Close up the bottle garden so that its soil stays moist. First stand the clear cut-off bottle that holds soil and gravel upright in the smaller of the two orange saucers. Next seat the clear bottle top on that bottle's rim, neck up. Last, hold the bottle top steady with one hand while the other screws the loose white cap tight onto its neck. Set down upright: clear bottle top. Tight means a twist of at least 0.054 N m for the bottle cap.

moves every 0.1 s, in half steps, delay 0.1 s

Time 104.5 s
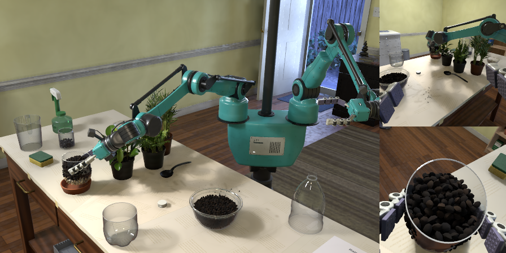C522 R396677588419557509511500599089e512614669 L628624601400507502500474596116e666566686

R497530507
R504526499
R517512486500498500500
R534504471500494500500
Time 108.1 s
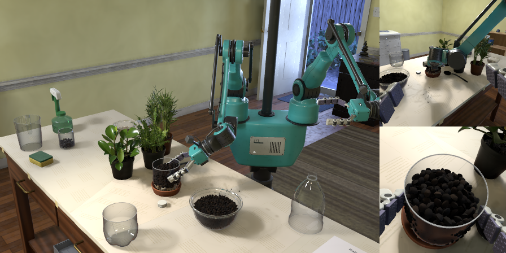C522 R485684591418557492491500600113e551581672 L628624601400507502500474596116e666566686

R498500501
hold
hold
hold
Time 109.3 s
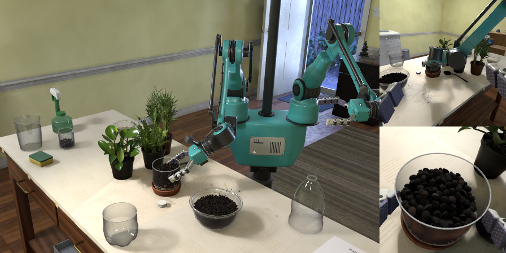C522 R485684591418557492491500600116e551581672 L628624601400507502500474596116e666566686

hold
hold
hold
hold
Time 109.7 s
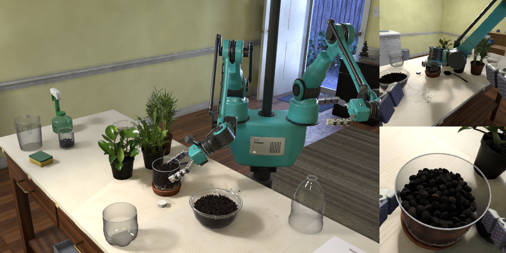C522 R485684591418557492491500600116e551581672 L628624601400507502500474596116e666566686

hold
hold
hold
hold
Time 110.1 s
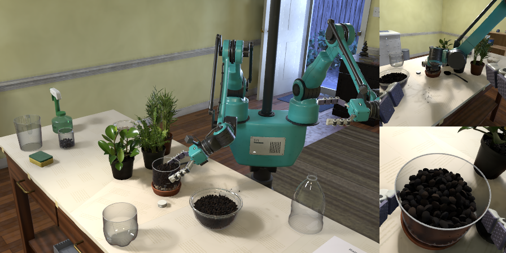C522 R485684591418557492491500600116e551581672 L628624601400507502500474596116e666566686

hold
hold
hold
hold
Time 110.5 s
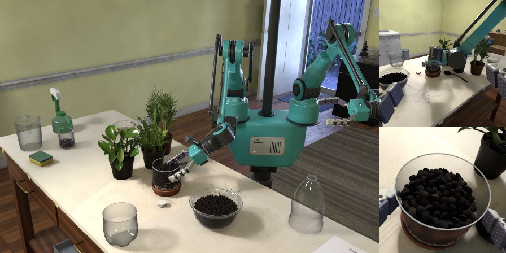C522 R485684591418557492491500600116e551581672 L628624601400507502500474596116e666566686

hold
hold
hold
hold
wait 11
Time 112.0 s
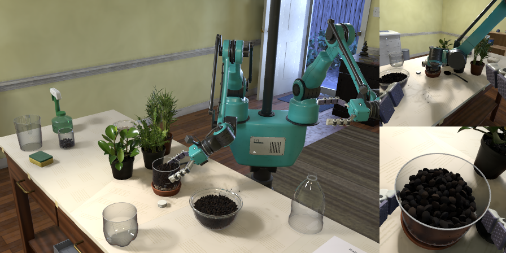C522 R485684591418557492491500600116e551581672 L628624601400507502500474596116e666566686

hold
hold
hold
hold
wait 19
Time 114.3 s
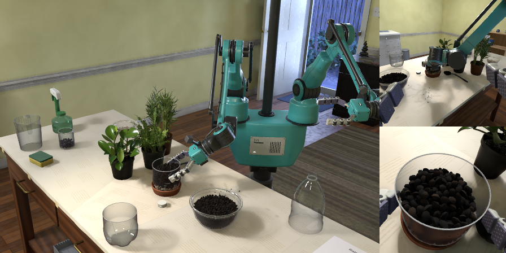C522 R485684591418557492491500600116e551581672 L628624601400507502500474596116e666566686

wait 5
R518486502 L501504494504494495460
R537472505 L499508484510486489460
R554448505 L494512473515478483460
R560426504 L491514465517472479460
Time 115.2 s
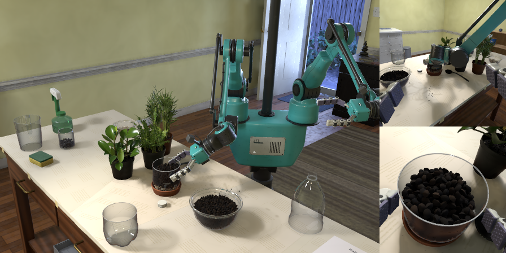C522 R487683591418557492491500600116e552580673 L628624599401510499496471596114e666565686

R557404503 L488516460520468475460
R550392500502500499500 L489518457519466474500
R531402489511498491500 L488520456516466473500
R509422470520494480500 L488520453515464471500
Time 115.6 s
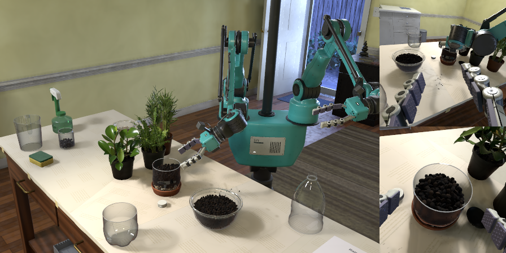C522 R496668591419558492491500600116e557572681 L625627593404524484475463589056e663562692

R483458449535488465500 L487522451512464471500
R462486431543480453500 L487522447509464470500
R449504421542472444500 L486524445506464470500
R445514419537468440460 L487522444502462470500
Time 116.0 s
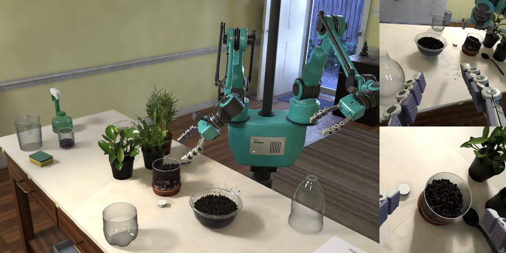C522 R494659582434575501481481596116e552574679 L622632583417544466449463577056e657558699

R446528425531462437460 L487522444497462471500
R452542434522458435460 L486522442493464471500
R459562448513452436460 L486524438490464473500
R465580461504450437463 L484524436484464475500
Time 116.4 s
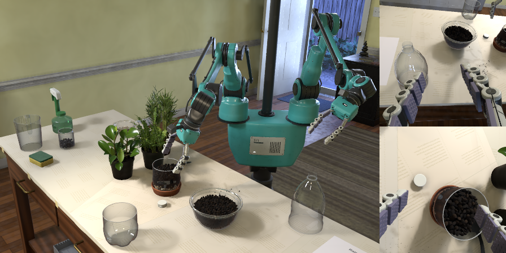C522 R485664568465594507452476585076e539591666 L620636572435557450428474564056e653557701

R473592473497452445500 L486524438477466477500
R479594483493458452500 L484522439474468479500
R490582492494472468500 L480526437475474483500
R496562498495484484500 L477530436478482488500
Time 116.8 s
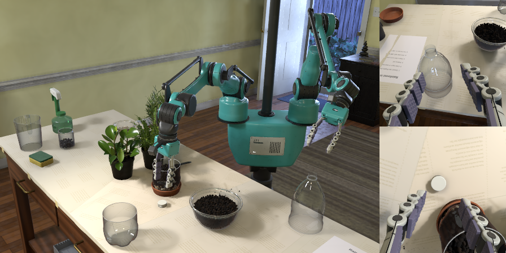C522 R480680563496600502427496568052e528608662 L616641561454557432414492551056e650558699

R503536501 L477530443486490493500
R504516502 L483528456
L490518473
hold
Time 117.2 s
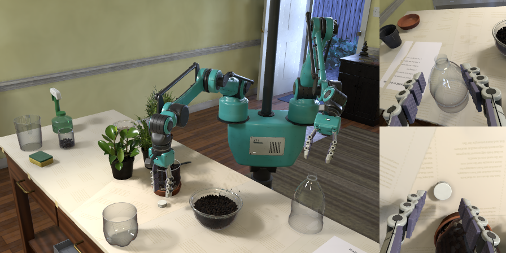C522 R480687562500600500423500564052e527609661 L613645552461553425411500546056e648561692

hold
L502498503
hold
hold
hold
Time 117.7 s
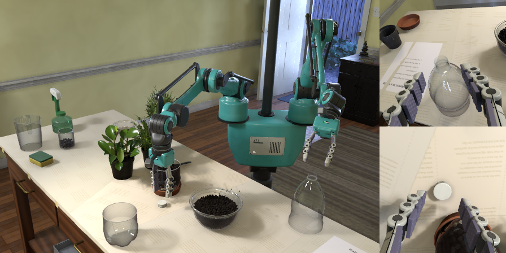C522 R480687562500600500423500564052e527609661 L612647550461553425411500546056e647562690

hold
L507496503
L508496505
hold
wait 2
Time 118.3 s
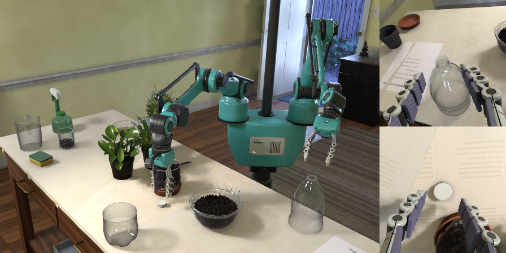C522 R480687562500600500423500564052e527609661 L612646550461553425411500546056e647561691

R502514503 L496506491
R503530501 L490514478
R503544501 L485524467
R502548499 L482528462
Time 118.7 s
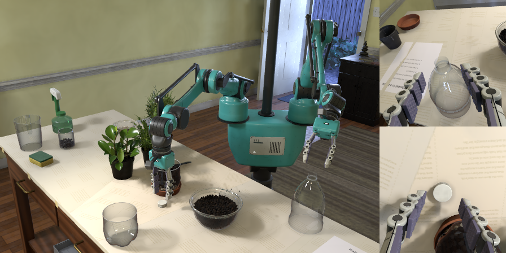C522 R480691562500600500423500564052e527611661 L610648547461553425411500546056e646563687

R501544502 L482528462
R502536503500500500475 L484524465
R502522503 L488520470
L489516476
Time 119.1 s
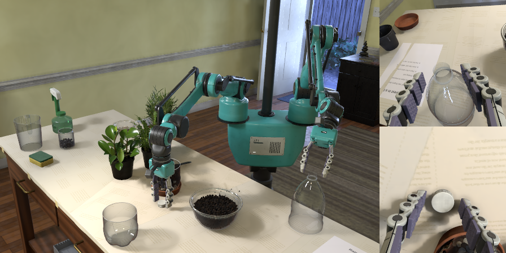C522 R479698562500600500423500564052e526614660 L607653541461553425411500546056e645567682

L493510486
L498504494
hold
L504498502500500500464
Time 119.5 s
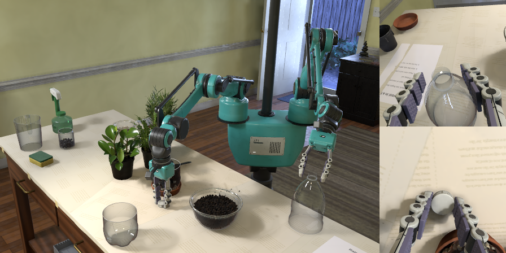C522 R479699562500600500423500564033e526615660 L606655538461553425411500546056e644569678

R502498503500500500493
R502498503500500500504
hold
hold
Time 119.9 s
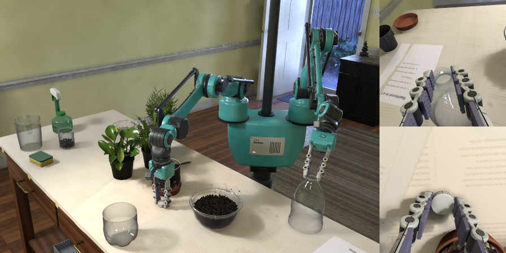C522 R479699562500600500423500564033e526615660 L606655538461553425411500546026e644569678

hold
L503500501498500501492
hold
hold
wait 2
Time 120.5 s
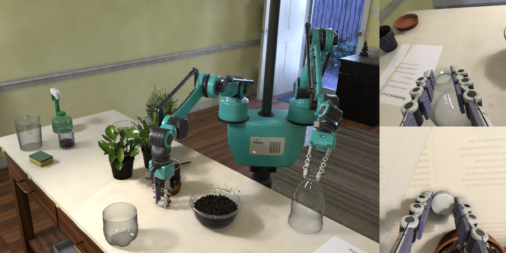C522 R479699562500600500423500564033e526615660 L606655538461553424411500546026e644570678

hold
R504476502 L504478502
R504450502 L501454502
R502416506 L488426510500502500500
R496392512500502500500 L468410521500506500500
R483378525500504500500 L441412534500512500500
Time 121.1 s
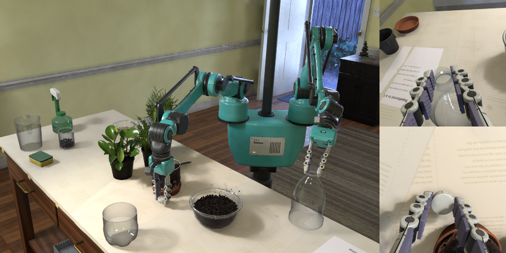C522 R479690562500600501423500564033e526610661 L605647539461553425411500546026e644566683

R471378536498506501500 L416426543498516501500
R462380548498508501500 L399438550498518501500
R458384556498508501500 L395442555498520501500
R455388563500510500500 L395442555498520501500
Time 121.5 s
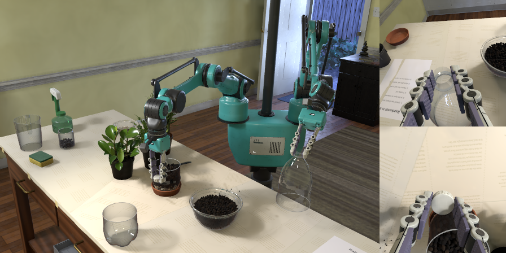C522 R474669568500600500426500567033e525600667 L590634546455553429416500554026e642562691

R457392569500510500500 L395444555499520503500
R457394573500510500500 L392450554501520502500
R458396578500510500500 L389456556501522502500
R460396578500512500500 L387464557498522501500
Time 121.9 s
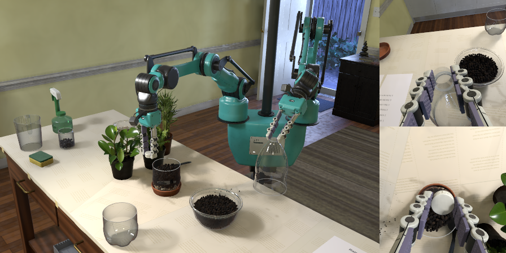C522 R467653578500600500429500571033e524593672 L573626553447553434422500562026e639560695

R464396581501512502500 L385472558498522501500
R473396582501510502500 L384482557498522501500
R479396585501508502500 L384488557500522500500
R485400584500508500500 L384494557501522502500
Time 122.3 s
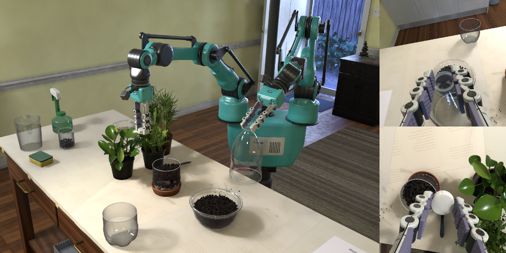C522 R459635591500600500434500575033e523584680 L552621563439553441430501572026e636560697

R489406579500508500500 L382496558501520502500
R495422565500508500500 L382496558501520502500
R497442550 L381496556500520500500
R500466529 L381496556498522501500
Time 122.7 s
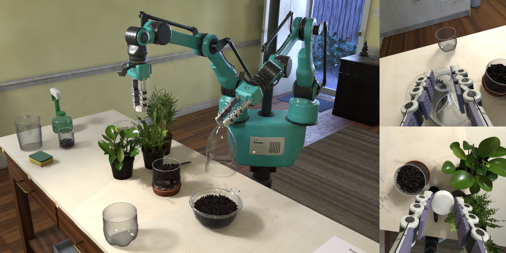C522 R457617605500600500438500579033e524576689 L529620573432553450441500581026e628562696

R503484515 L381496556498522501500
L382496558499522503500
L384494557501522502500
L389494556500520500500
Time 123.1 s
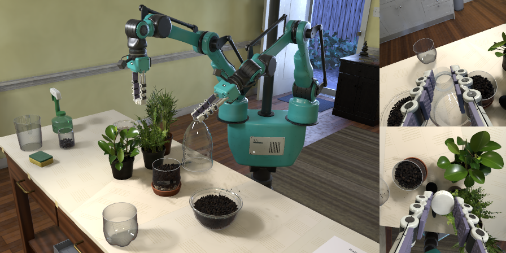C522 R456614607500600500439500579033e524575690 L510620581427553458450500587026e623565694

L397494551500518500500
L418496542498514501500
L441496531499512503500
L469496518
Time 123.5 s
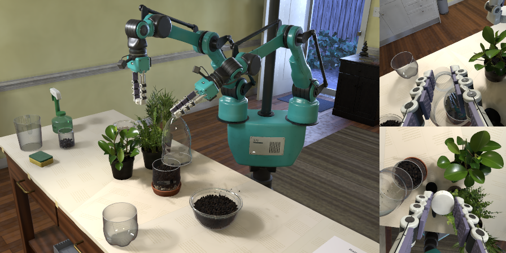C522 R456614608500600500439500579033e524575690 L491620589423554466460500592026e615569692

L488496510
hold
hold
R502498503
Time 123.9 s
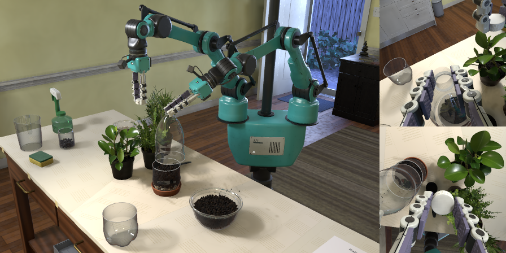C522 R456614607500600500439500579033e524575690 L487620592421553468463500593026e613571691

hold
L507500503499500503500
L512506504495500508500
L519512507493500514500
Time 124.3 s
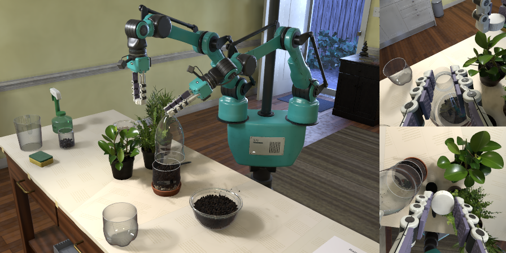C522 R456614607500600500439500579033e524575690 L487620592420551468463500593026e613570692

L522516507490500518500
L520518508492500517500
L512518507
L506514506
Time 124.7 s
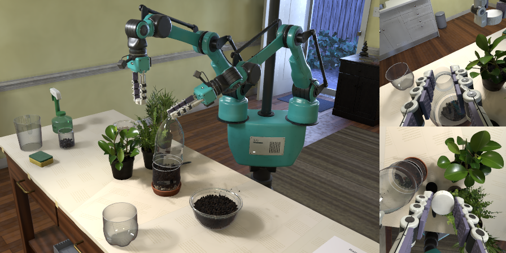C522 R456614607500600500439500579033e524575690 L490623593416542466463501593026e615569693

hold
hold
L504498502
hold
hold
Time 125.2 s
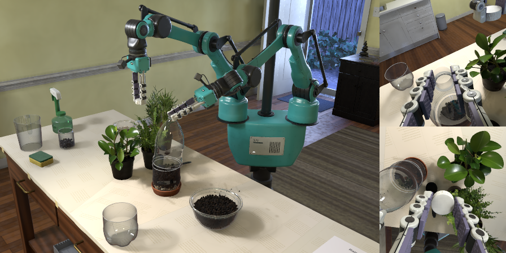C522 R456614607500600500439500579033e524575690 L490625593416542466463501593026e616569693

hold
L501500502
L501502502
L498504501
L494502499
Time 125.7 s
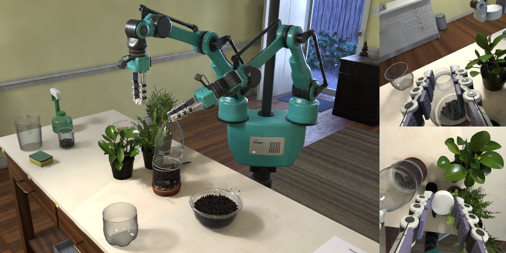C522 R456614607500600500439500579033e524575690 L490626593416542466463501593026e615569692

L492502498501500497500
L489500498502500496500
L489500498501500494500
L489500498503500493500
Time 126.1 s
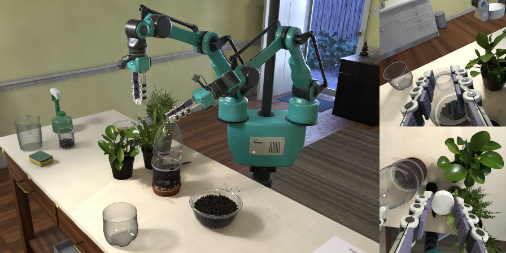C522 R456614607500600500439500579033e524575690 L488626592417544466463501593026e614570691

L491500497503500493500
L491500497503500493500
L491500497503500493500
L492500498503500493500
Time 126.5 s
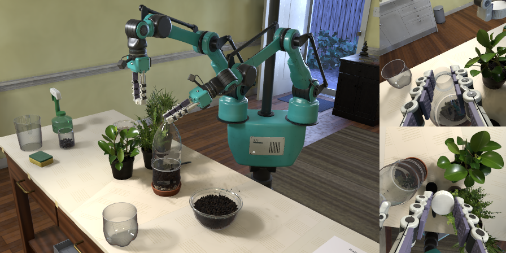C522 R456614607500600500439500579033e524575690 L486627591419548467463501593026e612572690

L492500498502500492500
L493500497
hold
L501498502501500497500
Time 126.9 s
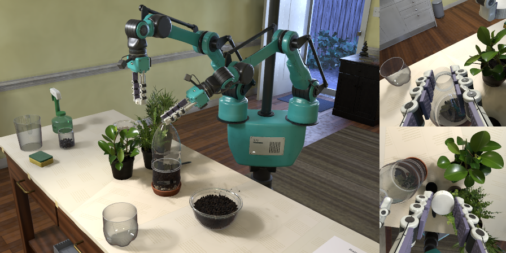C522 R456614607500600500439500579033e524575690 L484627590421552468463501593026e610574689

hold
L502496503
hold
hold
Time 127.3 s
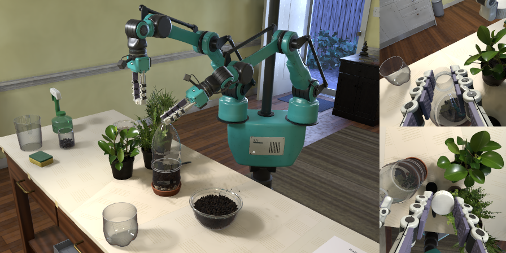C522 R456614607500600500439500579033e524575690 L483627590421552468463501593026e610574689

L504504502
L505510504
L504516502
L504518502
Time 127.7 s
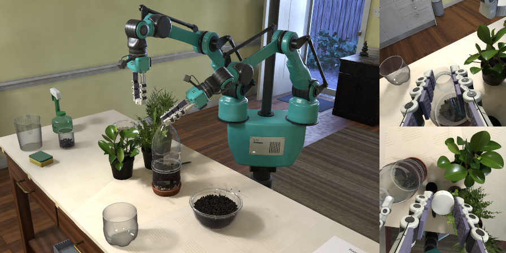C522 R456614607500600500439500579033e524575690 L484629590421552468463501593026e610574689

L502518503
L502518503
hold
hold
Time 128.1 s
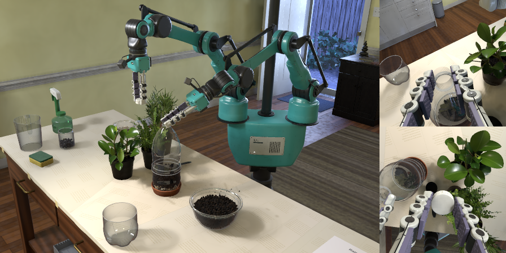C522 R456614608500600500439500579033e524575690 L484631591420551467463501593026e610574689

L499506498
L499500498
L500498500
hold
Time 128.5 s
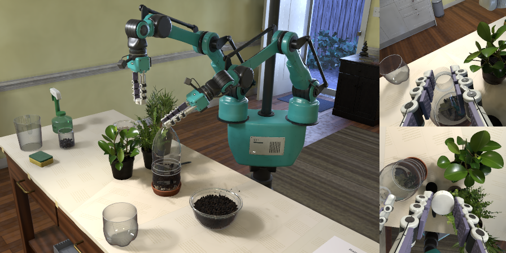C522 R456614607500600500439500579033e524575690 L484631590421552468463501593026e609575688

hold
hold
L505498504
hold
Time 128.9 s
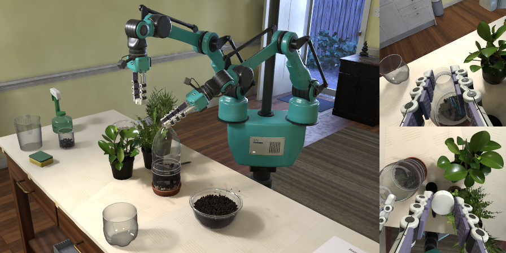C522 R456614608500600500439500579033e524575690 L484631590421552468463501593026e609574688

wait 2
L501498502500500500540
L501496502500500500540
L500496500500500500540
L501496502500500500540
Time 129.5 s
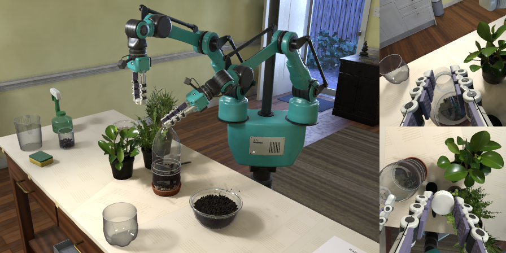C522 R456614607500600500439500579033e524575690 L484631591421552468463501593026e610574688

L501498502500500500540
L502498503500500500540
L504498502500500500529
hold
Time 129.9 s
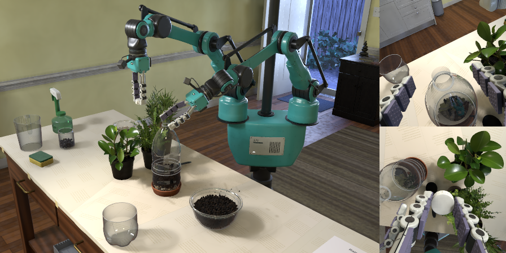C522 R456614607500600500439500579033e524575690 L484631590421552468463501593098e609575688

L501502502499500503500
L498520501498498508500
R510498501 L494540499497498514500
R527502490500496500500 L493554497495500515500
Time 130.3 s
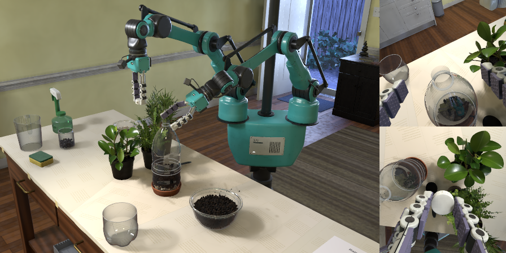C522 R456614607500600500439500579033e524575690 L483632590420551468463501593106e609575688

R551504476500490500500 L493556497494500513500
R580508462500484500500 L496552498
R602510452500482500500 L500540500499500503479
R612512448498480501500 L501524502500500500500
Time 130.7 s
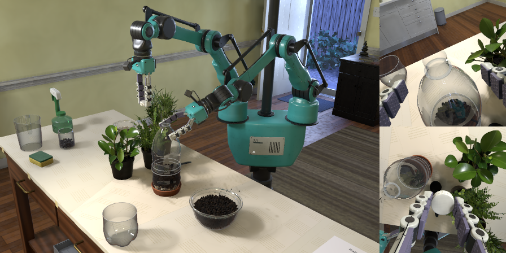C522 R463616604500600500435500576033e528573690 L482642589417544466462500593106e607578686

R606512450500480500500
R585508459500484500500 L502500503
R561506472499488498500
R535502487 L502498503
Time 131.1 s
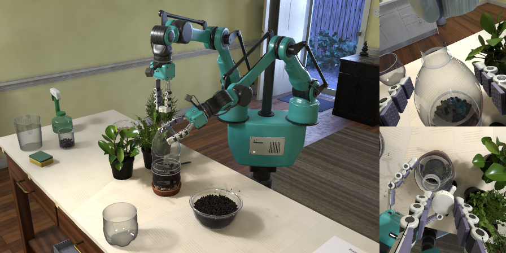C522 R481618595499600500427499568033e535570689 L482645589417544466462500593091e606579685

hold
L502498503500500500493
hold
hold
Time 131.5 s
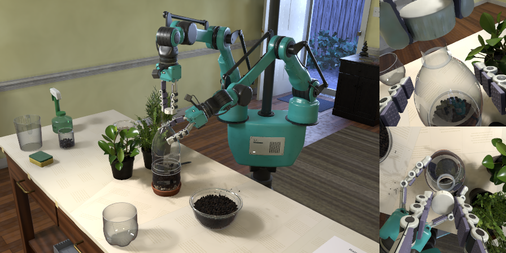C522 R485618593500600500425500566033e537570689 L482645590417544466462500593090e606579685

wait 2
R499504496504500507500
R496510491509500513500
R495516484514500522500
R495518482516502525500
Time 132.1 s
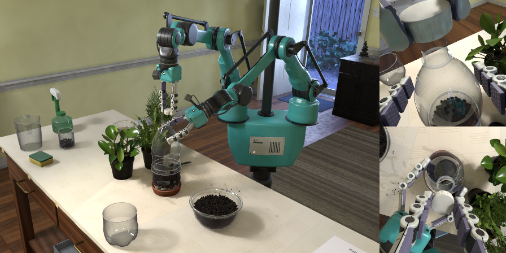C522 R484619592497600502425497566033e537571687 L482645590417544466462500593090e606579685

R496516486513502520500 L503500501
R499516491509500513500
R499514498504500507500
R501512502
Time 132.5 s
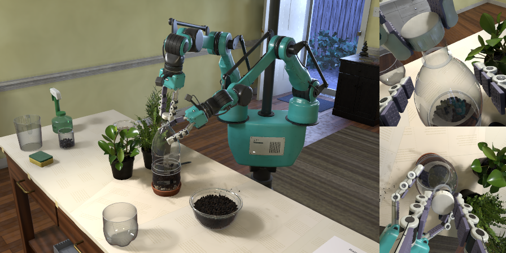C522 R483623589485598510427482566033e538575682 L482645590417544466462500593090e606579685

R501508502
R499506503
R498502504 L503498501500500500504
R497500507
